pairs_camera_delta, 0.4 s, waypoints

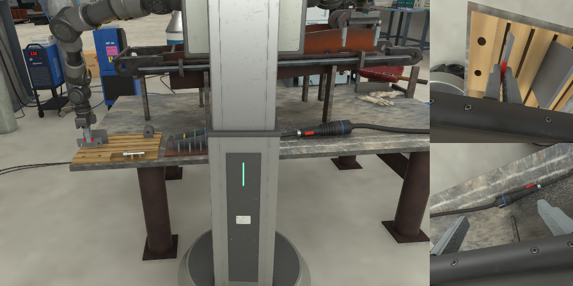R 575 -400 1318, 4 91 42, -100 0 8, 110. L -561 -16 1476, 3 91 42, -4 -42 91, 6. Base. Camera 678, -4 -91 -42

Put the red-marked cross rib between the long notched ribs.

R: position x=+1 y=+0 z=+0 rotation rx=+0.0 ry=+0.0 rz=+0.1 | L: position x=+75 y=-40 z=-2 rotation rx=+0.4 ry=+16.7 rz=+7.6 grip=-6 | base forward=+0 left=+0 turn_left=+0.0
